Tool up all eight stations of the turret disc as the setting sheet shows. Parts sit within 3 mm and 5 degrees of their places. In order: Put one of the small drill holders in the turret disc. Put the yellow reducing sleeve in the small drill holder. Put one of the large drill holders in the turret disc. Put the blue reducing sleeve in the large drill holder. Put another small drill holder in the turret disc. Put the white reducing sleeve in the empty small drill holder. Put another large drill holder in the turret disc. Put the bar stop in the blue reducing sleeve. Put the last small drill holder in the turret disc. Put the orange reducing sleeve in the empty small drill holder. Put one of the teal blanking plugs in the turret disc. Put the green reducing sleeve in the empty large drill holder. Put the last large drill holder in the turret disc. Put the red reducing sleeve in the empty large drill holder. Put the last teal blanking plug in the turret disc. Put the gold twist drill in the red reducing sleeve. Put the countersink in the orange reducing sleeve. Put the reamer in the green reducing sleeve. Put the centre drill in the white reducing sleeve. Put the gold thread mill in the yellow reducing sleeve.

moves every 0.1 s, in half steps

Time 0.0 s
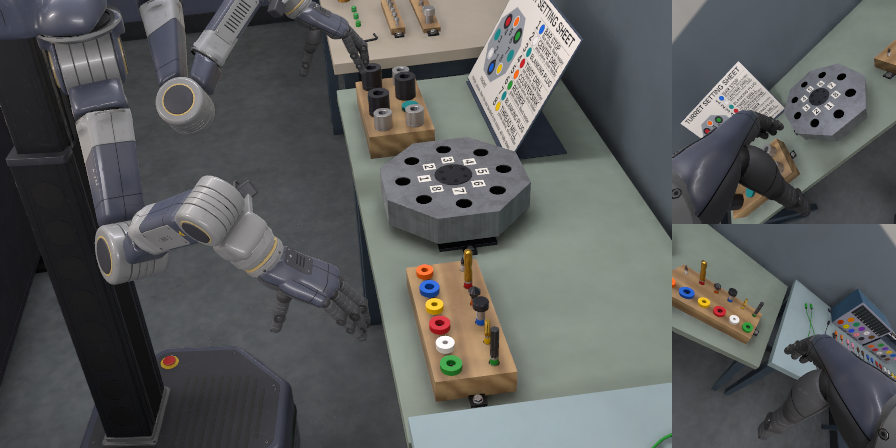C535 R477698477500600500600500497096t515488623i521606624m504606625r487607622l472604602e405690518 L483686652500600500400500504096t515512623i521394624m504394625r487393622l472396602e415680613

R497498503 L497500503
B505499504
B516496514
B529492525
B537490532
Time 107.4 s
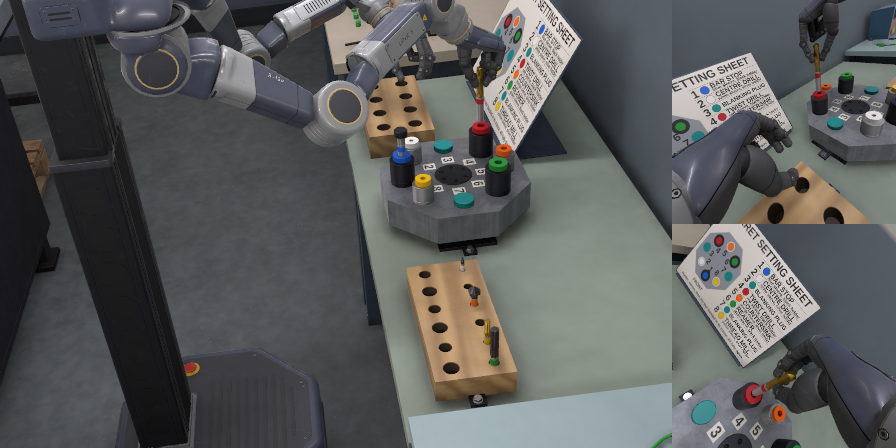C535 R555694644504600502586495550005t515537624i524558625m507555626r490543556l478542551e485666569 L524713694504588452407521531030t515475624i524431625m506431625r490460566l478461560e432695696

hold
R498498496 L500498494
R497498495 L498498493
hold
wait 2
R500506497
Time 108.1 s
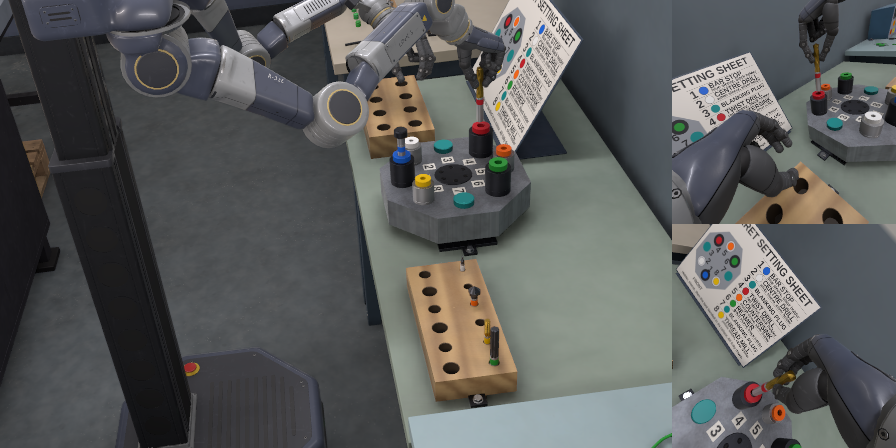C535 R555694644504600502586495550005t515537624i524558625m507555626r490543556l478542551e485667569 L524713694504588452407521531030t515475624i524431625m506431625r490460566l478461560e432695696

R503514497
R501520499
R497522497
R496528496
R497532497
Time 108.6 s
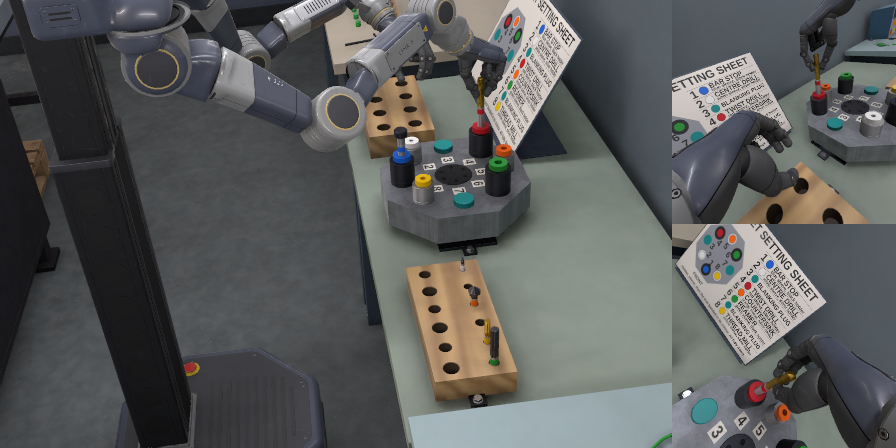C535 R555700644504600502586495550005t515537624i524558625m507555626r490543556l478542551e483669569 L524713694504588452407521531030t515475624i524431625m506431625r490460566l478461560e432695696

R497530497t501510497m499493496
R497520497
R497508497
hold
hold
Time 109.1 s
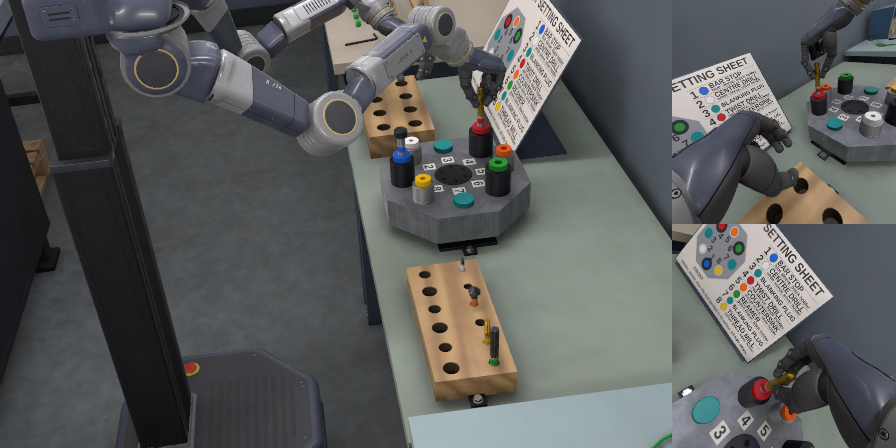C535 R555705644505600503586495550005t515536624i524558625m506555625r490543556l478542551e482671569 L523713694504588452407521531030t515475624i524431625m506431625r490460566l478461560e432695696

hold
Rt501508498i499494498m500495498
R497502497t500503499i500498499m500498499
R497500497t500499500i500501500m500501500
R497494497t500498500i500502500m500502500
R497472497t500497500i500504500m500504500e510484498
R497448497t500496500i500504500m500504500
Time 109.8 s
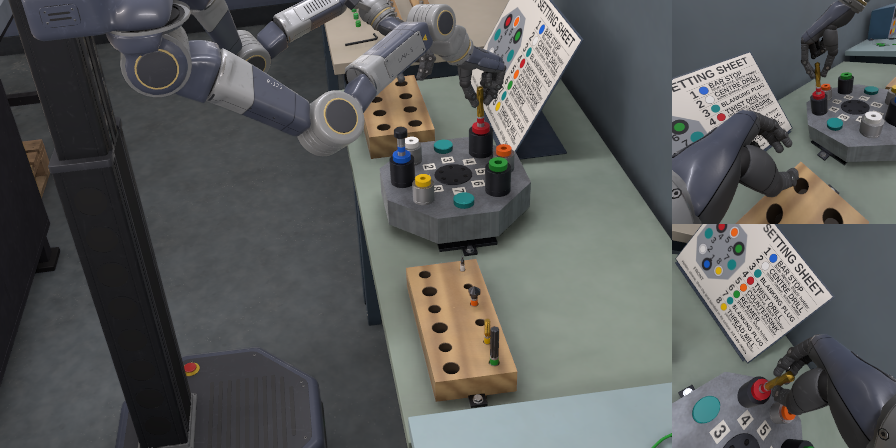C535 R555703644504600502586495550010t515534624i524560625m506557625r490543556l478542551e483670568 L524713694504588452407521531030t515475624i524431625m506431625r490460566l478461560e432695696

R497434492t500492500i500508500m500510500r500498504l501498504
R496436483t500494500m500509500r500499503l500499503
R493454457r500498506l501498505
R487480427t500498500r500499504l500500503
R484506406r500500504l500500503
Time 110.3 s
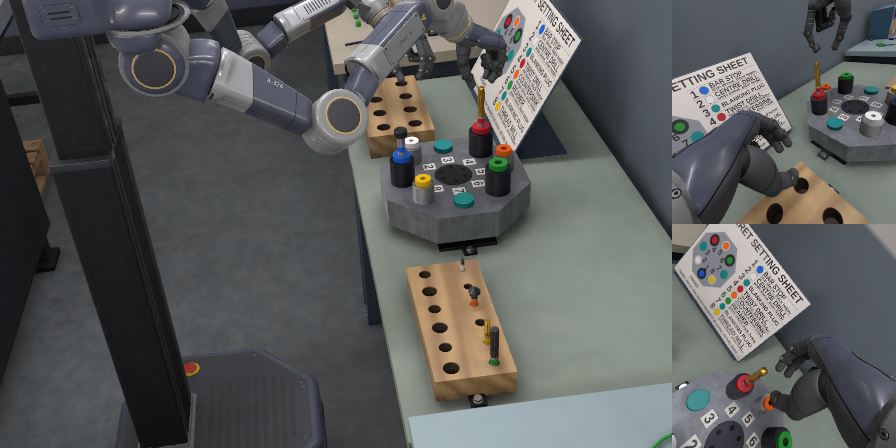C535 R554690635505600503586495550027t515527624i524568625m506568625r490541562l478540556e484669562 L524713694504588452407521531030t515475624i524431625m506431625r490460566l478461560e432695696

R484522398r500500502l500500502e473540428
R482530396r500500502
R481534398r500500502l501500501 L499498499
R482536399r500500502l501500501
R484534400r500499501
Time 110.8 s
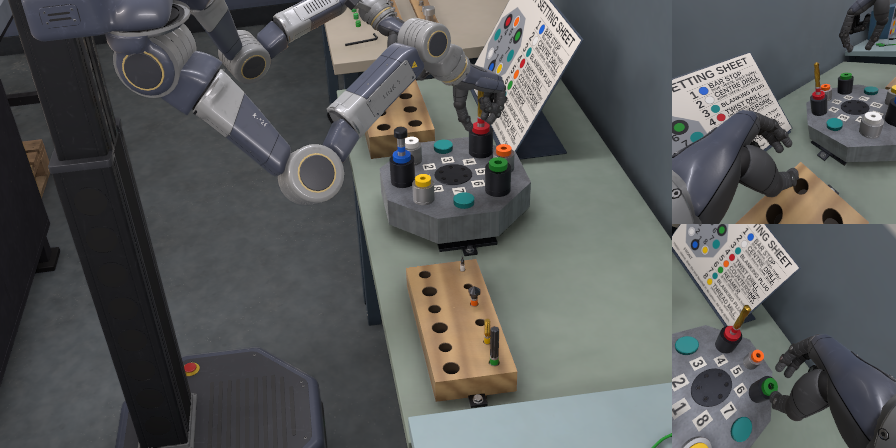C535 R549698607505600503586494550028t515526624i524568625m506568625r490541565l479540559e473681544 L524713694504588452407521531030t515475624i524431625m506431625r490460566l478461560e432695696

R484534400l500499501
R482536399e448528456
R482536399
R482536399
R484534400
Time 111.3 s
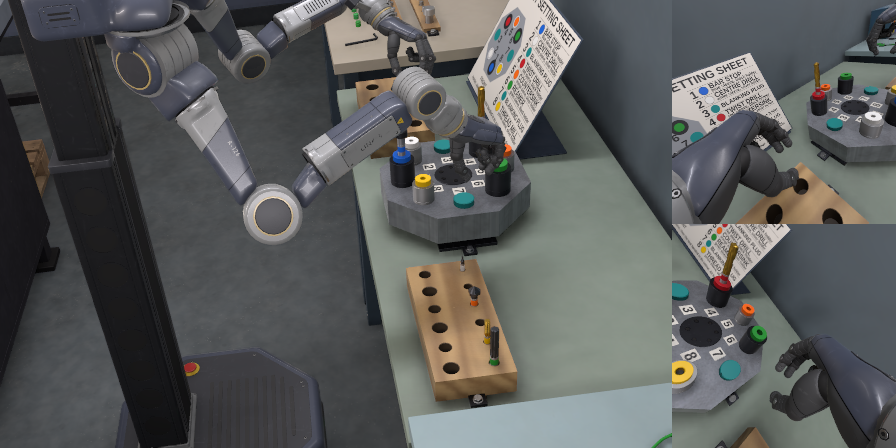C535 R545708580505600503586494550028t515526624i524568625m506568625r490540566l478539560e457690533 L524713694504588452407521531030t515475624i524431625m506431625r490460566l478461560e432695696

R484534400
R484536400
R484538400
R484540400e466506481
R484542403
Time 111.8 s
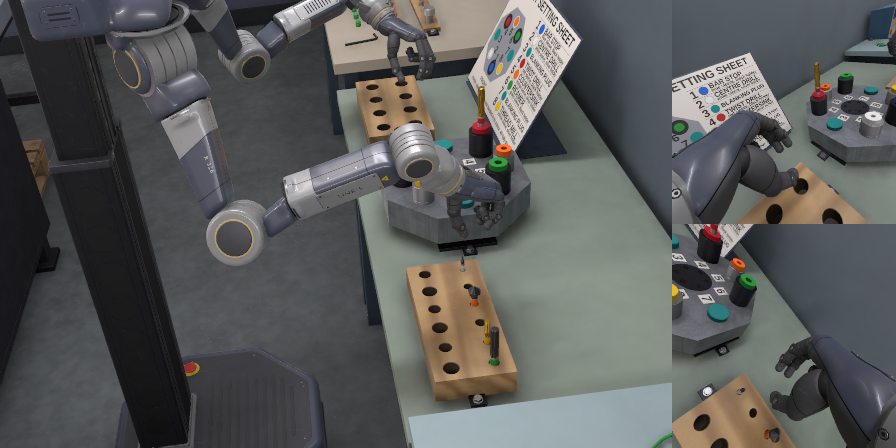C535 R541719552505600503586495550028t515526624i524568625m506568625r490540566l478539560e444694529 L524713694504588452407521531030t515475624i524431625m506431625r490460566l478461560e432695696

R485550412
R487556424
R490562451
R494566479
R498556496
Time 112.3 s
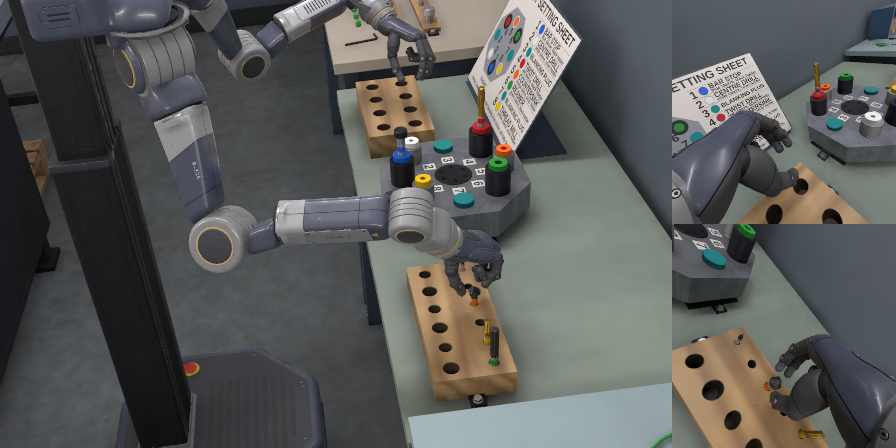C535 R538735535504600503586495550028t515526624i524568625m506568625r490540566l478539560e439696529 L524713693504588452407521531030t515475624i524431625m506431625r490460566l478461560e432695696

R499540501
R497520500
hold
hold
hold
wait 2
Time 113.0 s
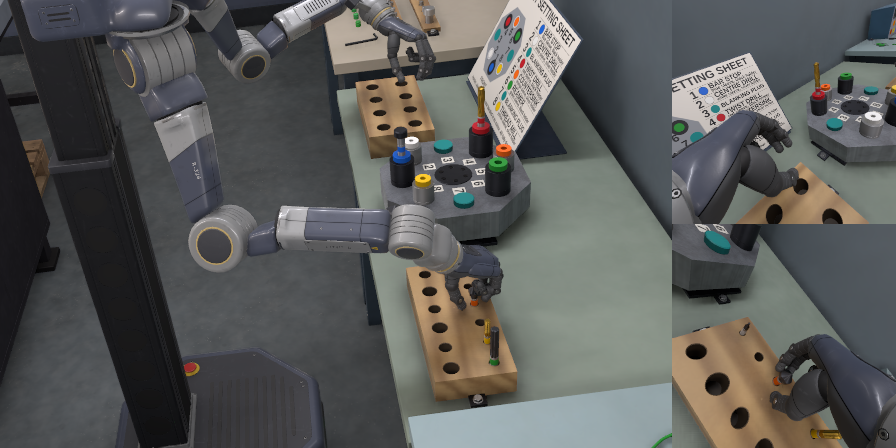C535 R538741535504600503586495550028t515526624i524568625m506568625r490540566l478539560e439697530 L524713694504588452407521531030t515475624i524431625m506431625r490460566l478461560e432695696

R500498503
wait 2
R497500500
hold
Rt500503500i499496500m500496500
Rt500504500i499495500m500495500
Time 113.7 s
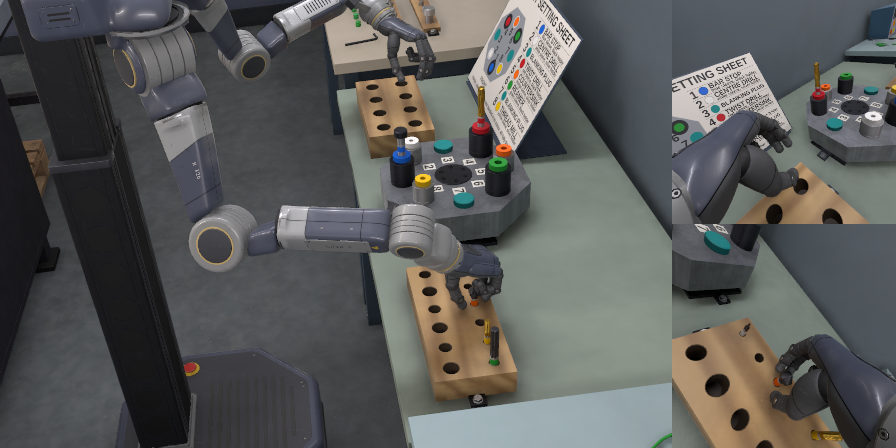C535 R538741536504600502586495550024t515527624i524566625m506566625r490540566l478539560e439697530 L524713694504588452407521531030t515475624i524431625m506431625r490460566l478461560e432695696

R499500501i500495500m500495500
Rt500503500i500495500m500495500
Rt500503500i500495500m500495500
Ri500495500m500495500
Rt500503500i500495500m500495500
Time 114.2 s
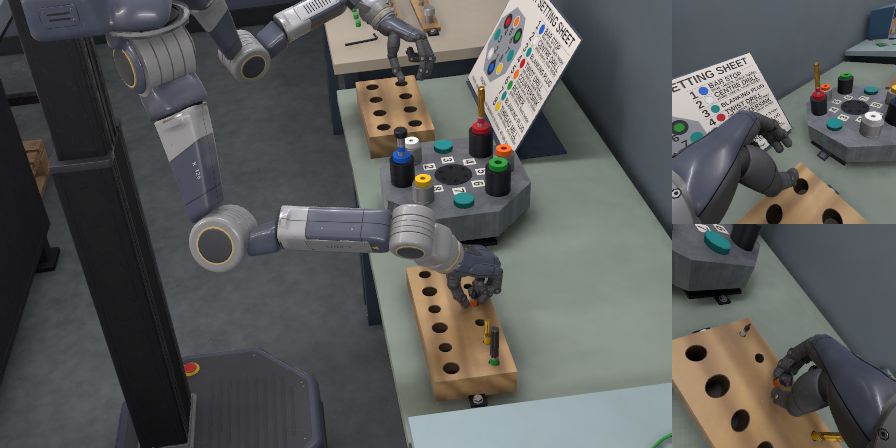C535 R538741536504600502586495550012t515532624i524558625m506558625r490540566l478539560e439697530 L524713694504588452407521531030t515475624i524431625m506431625r490460566l478461560e432695696

Rt500503500i500495500m500495500
Rt500504501i500494500m501500500
Ri500494500m500501500
Rt500505500i500500499
Rt500503500i499499499m500499500
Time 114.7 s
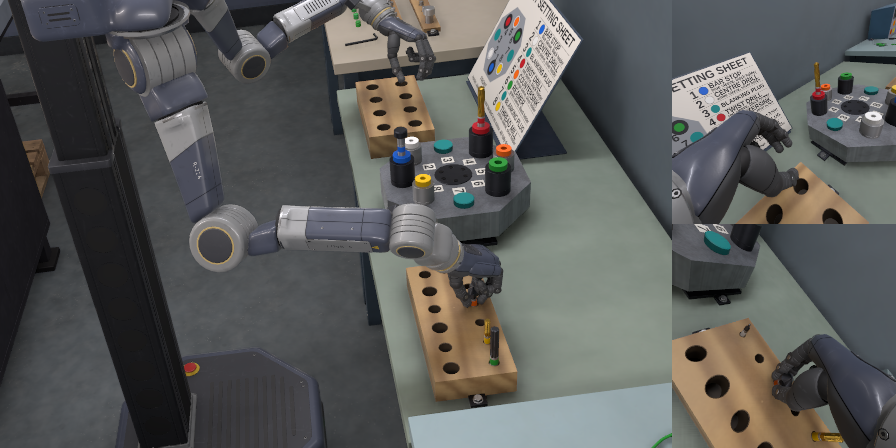C535 R538741536504600502586495550005t515536625i524554626m506557626r490540566l478539560e439697530 L524713694504588452407521531030t515475624i524431625m506431625r490460566l478461560e432695696

Rt501507498i498494498m500496498
Rt501510496i498491498m500493497r500500497l501500497
R499500499t501510496
Rt501511496r500500497
Ri498492497r500500497l501501497
Rt501513496m499494498
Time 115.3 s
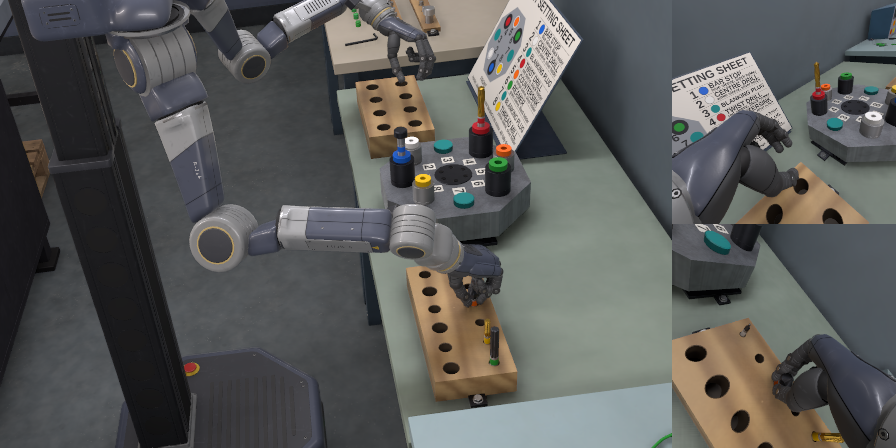C535 R538741536504600502586495550003t515537624i524552626m507556625r490540562l479539556e439697530 L524713694504588452407521531030t515475624i524431625m506431625r490460566l478461560e432695696

Rt502515495i498491497m499493497r500500497l500501498
R497496497r500501497l500500498
R497480497l500500498
R497460497i496490496r500501498l500501498
R499434499r500501498
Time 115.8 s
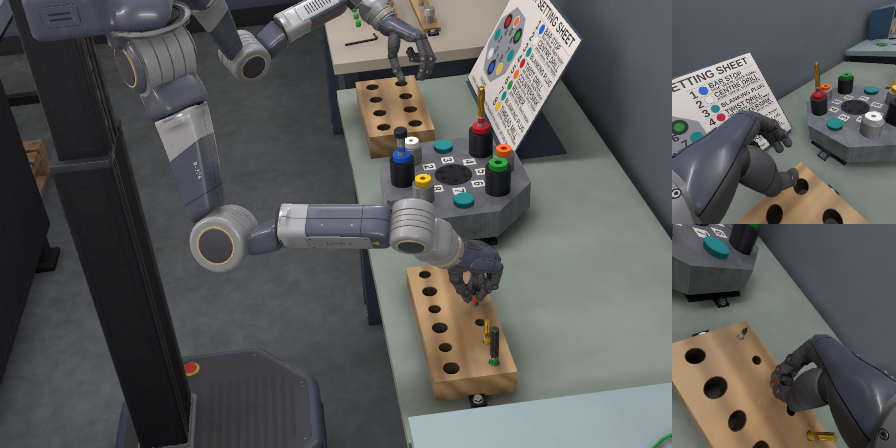C535 R538737536504600502586495550002t515537624i525552626m506555625r490541558l479540552e439696530 L524713694504588452407521531030t515475624i524431625m506431625r490460566l478461560e432695696

R499418504t501511497i498494498m500495498l500501499e513484477
R503418521r499501499l500501499
R510430540t502514495i498493497m500494497r499501499
R518444567t502516495i498492497r500501499
R522454584t503516494r500501499
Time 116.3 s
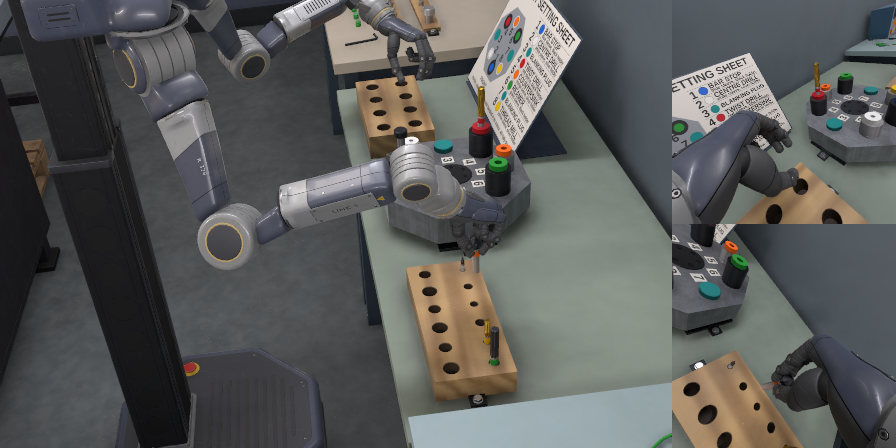C535 R540718544505600502586495550002t514537625i524551626m506555625r490542556l478542551e444693527 L524713693504588452407521531030t515475624i524431625m506431625r490460566l478461560e432695696

R524464593m499493496
R523470595t502515495i497493497
R523474595
R524476596
R524476596t502511496i498495498m500495498r500501500e552476519
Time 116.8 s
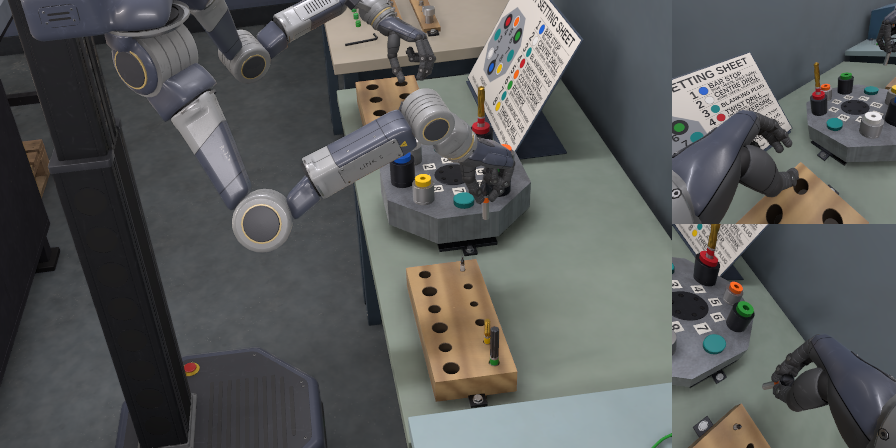C535 R548710571504600502586495550001t514537624i524551626m505555625r490543556l478542551e457689531 L524713694504588452407521531030t515475624i524431625m506431625r490460566l478461560e432695696

R524476596t502511497
R524476596
R524476596
R524476593
R523476595t502512496
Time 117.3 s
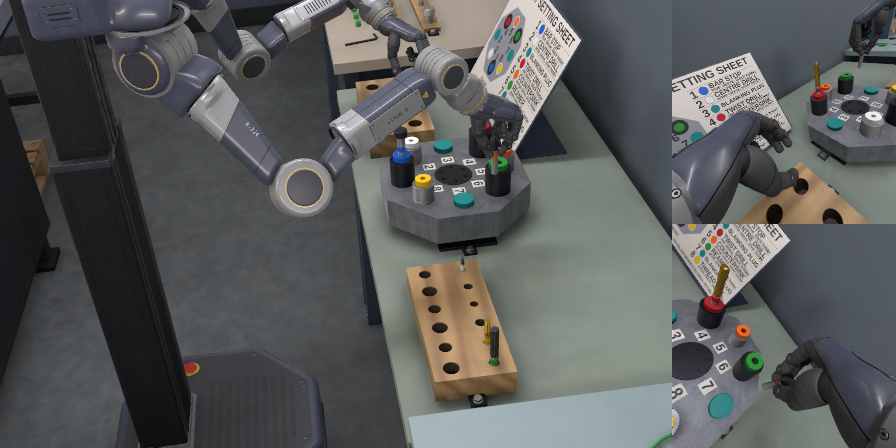C535 R556704597504600502586495550002t514537625i524551626m506555625r490543556l478542551e472681541 L524713694504588452407521531030t515475624i524431625m506431625r490460566l478461560e432695696

R523480595t502514495i498493497m500493497
R524486593t502515494i498492497e545458555
R524498591t502515495
R521510582
R512524556m500492496
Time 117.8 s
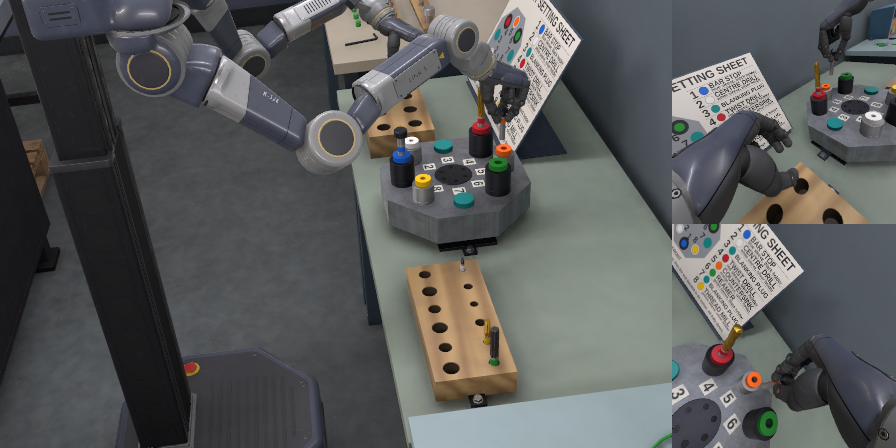C535 R563702623504600502586496550001t515537624i524551626m506555625r490543556l478542551e482671557 L524713694504588452407521531030t515475624i524431625m506431625r490460566l478461560e432695696

R506530527
R500520506
R497506497t502510496i498495498m500495497
hold
hold
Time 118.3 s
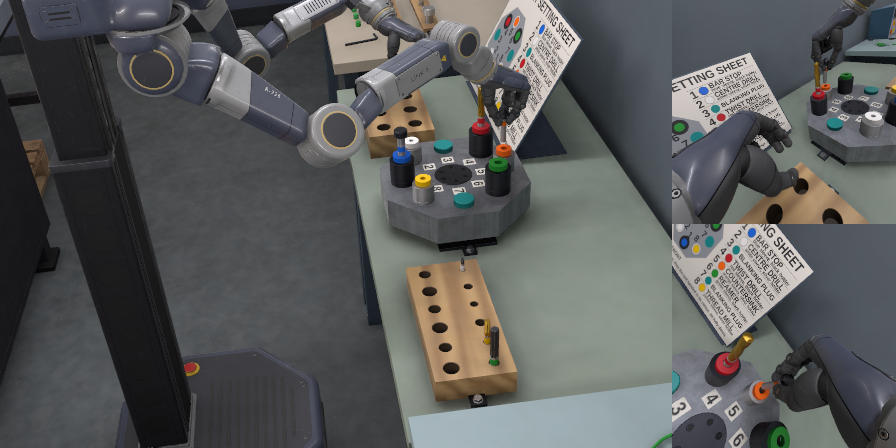C535 R564707627504600502586495550002t515537624i524551626m506556625r490543556l478542551e482671560 L524713694504588452407521531030t515475624i524431625m506431625r490460566l478461560e432695696

Rt502511497
hold
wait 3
R498498496
R497498495
hold
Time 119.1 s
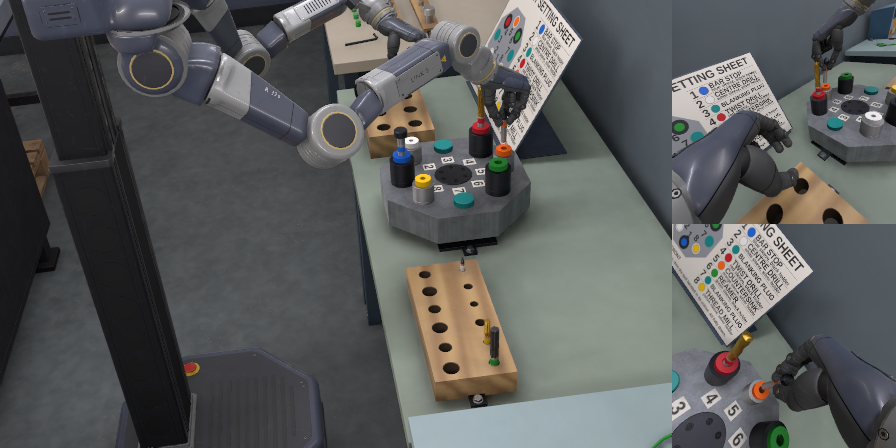C535 R564707626504600502586495550002t515537624i524551626m506556625r490543556l478542551e482671560 L524713694504588452407521531030t515475624i524431625m506431625r490460566l478461560e432695696

hold
hold
R500506497
R500516494
R498520496
R500522497
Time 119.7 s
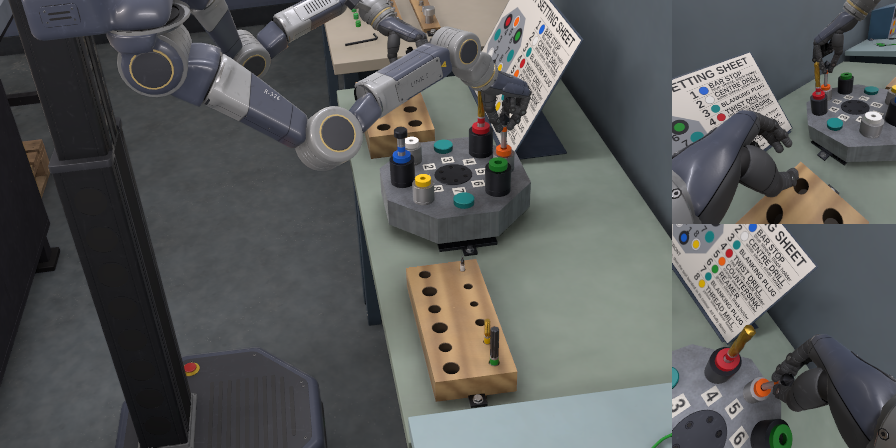C535 R564710626504600502586495550002t515537624i524551626m506556625r490543556l478542551e482672559 L524713694504588452407521531030t515475624i524431625m506431625r490460566l478461560e432695696

R499528501
R499534504
R499532504
R499524501
R497510500
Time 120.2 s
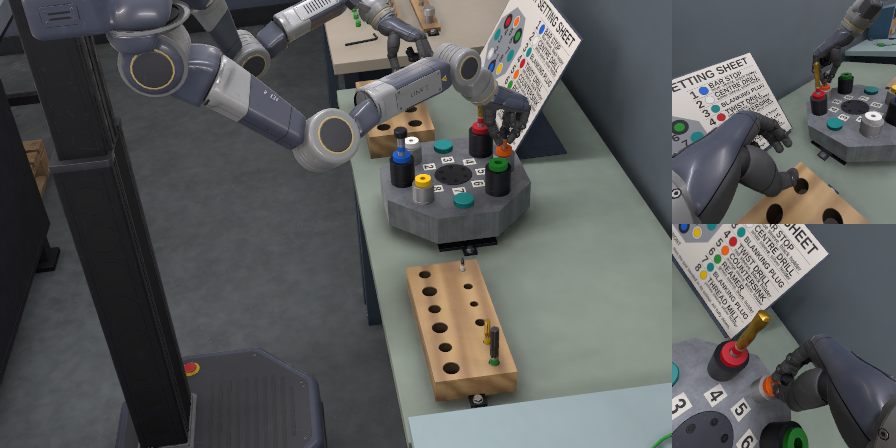C535 R565718627504600502586495550002t515537624i524551626m506556625r490543556l478542551e480674561 L524713694504588452407521531030t515475624i524431625m506431625r490460566l478461560e432695696

hold
R497502497t502513496m499494498
Rt502514495i499494498m499493497
Rt502515495i498493498m500492497
hold
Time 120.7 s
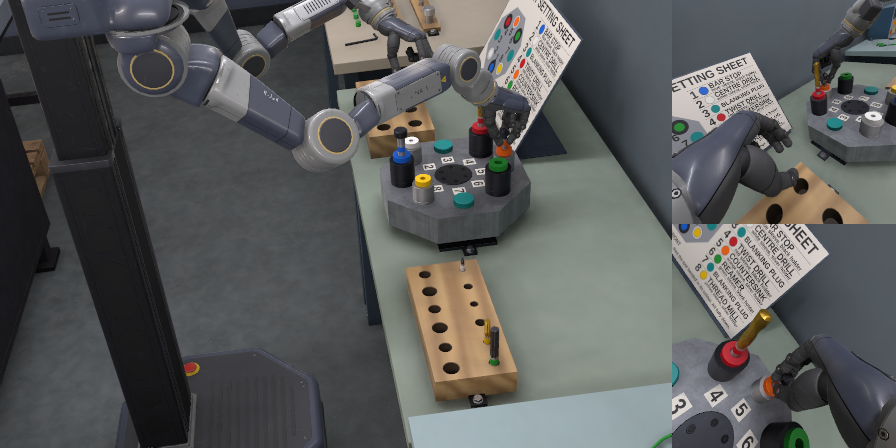C535 R564718627505600502586495550001t515537624i525552626m506555625r490543556l478542551e480674561 L524713694504588452407521531030t515475624i524431625m506431625r490460566l478461560e432695696

Ri497492497m500493497
Ri497490496
Rt502514495i498492497m499494497
Rt501506498i499497499m500497499
R497500497t500499500i500501501m501500500
Rt500498500i500503500m501502500
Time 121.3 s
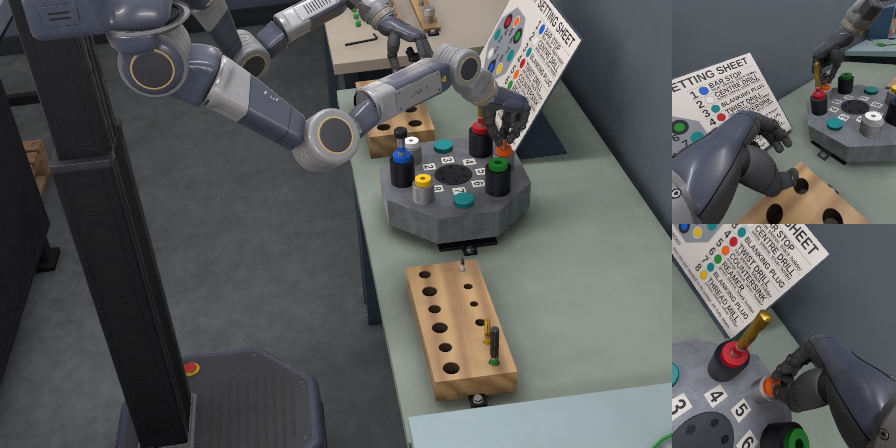C535 R564718627505600502586495550005t514535625i525554627m507556625r490543556l478542551e480674561 L524713694504588452407521531030t515475624i524431625m506431625r490460566l478461560e432695696

Rt500497500i500504500m500503500
R497498497t500497500i500505500m500504500
Rt501492500i501515499m500509500r500499502l500499501
Rt501492500i500519498m500508500r500498506l501498505
R497494497t501496500i500513499r500499504l500499504
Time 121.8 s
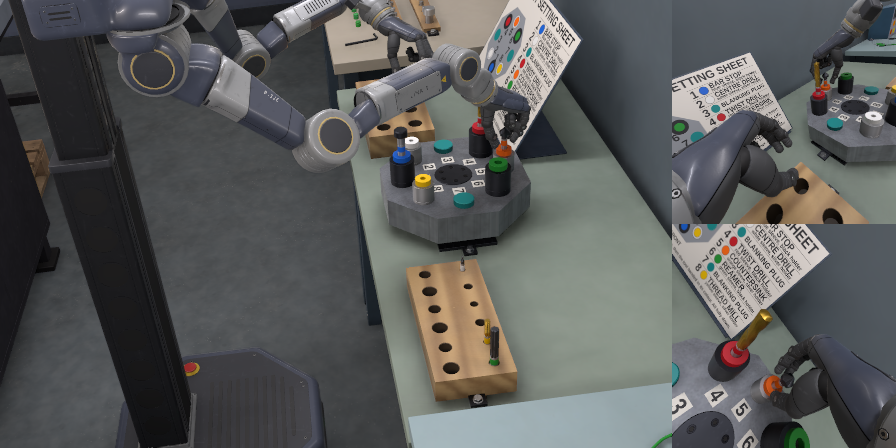C535 R564718627504600502586495550026t515526625i524567625m507566625r490542560l479540554e480674561 L524713694504588452407521531030t515475624i524431625m506431625r490460566l478461560e432695696

R499478499i500504499r500497504l500499503
R499456499t500501500i500498500r500498504l500500502
R497440492
R495436482l501500502e513482482
R490446454i500499500r500500502
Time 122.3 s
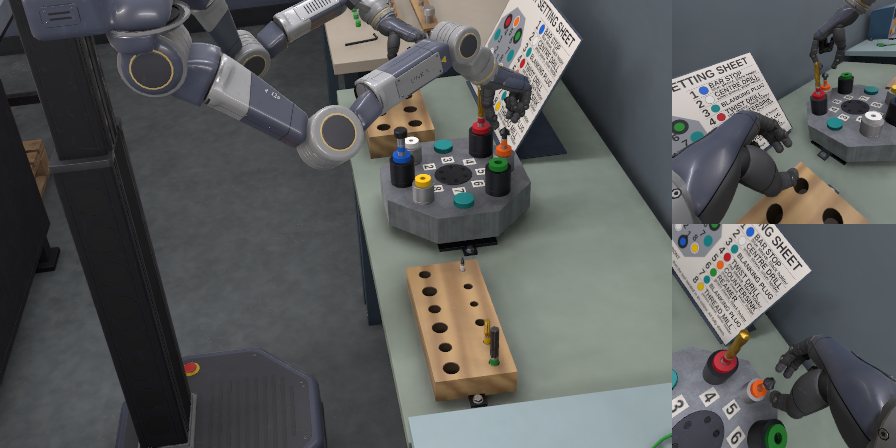C535 R564705625505600502586495550026t515527625i524567625m507567625r490540564l479540557e482672559 L524713694504588452407521531030t515475624i524431625m506431625r490460566l478461560e432695696

R484466422l500500502
R481486401r500501501
R481498395
R481508392l501499501
R479512394e461524442
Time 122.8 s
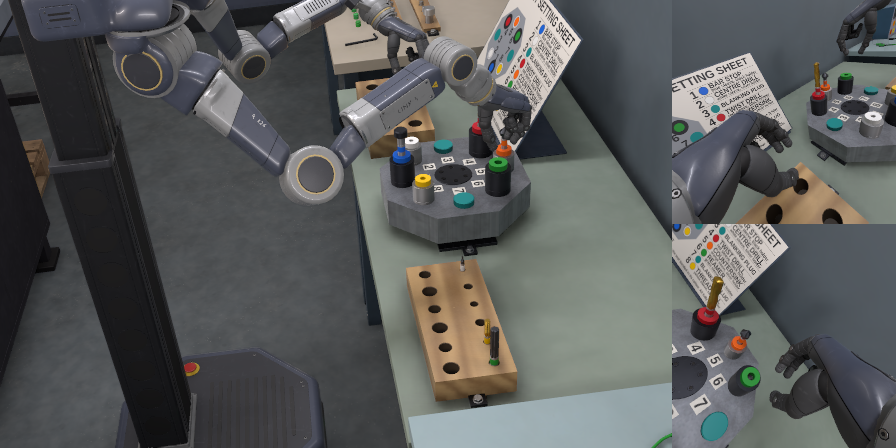C535 R559703597505600503586494550025t515527625i524567625m507567625r490540566l479539559e474679543 L524713694504588452407521531030t515475624i524431625m506431625r490460566l478461560e432695696

R479512394
R479514394
R481514395
R481512395
R479512394
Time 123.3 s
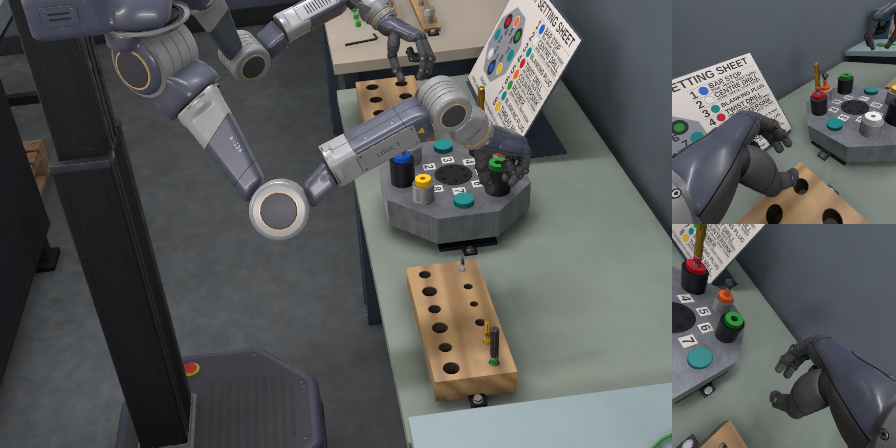C535 R554707568505600503586495550025t515527625i524567625m507567625r490540566l479539560e462685531 L524713694504588452407521531030t515475624i524431625m506431625r490460566l478461560e432695696

R481514395
R481514395e470502468
R479512394e472498468
R479512394e474498472
R481514395
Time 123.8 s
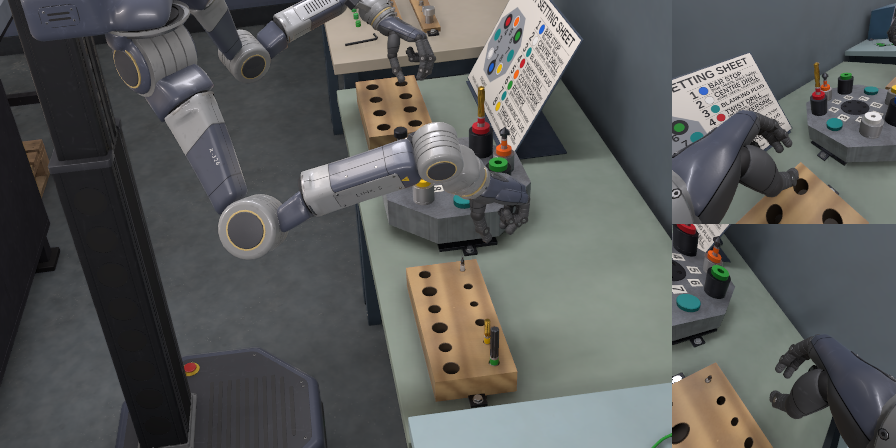C535 R548711539505600503586495550025t515527625i524567625m507567625r490540566l479539560e453687523 L524713694504588452407521531030t515475624i524431625m506431625r490460566l478461560e432695696

R481514395
R481512395
R481516395
R481520398
R481528406
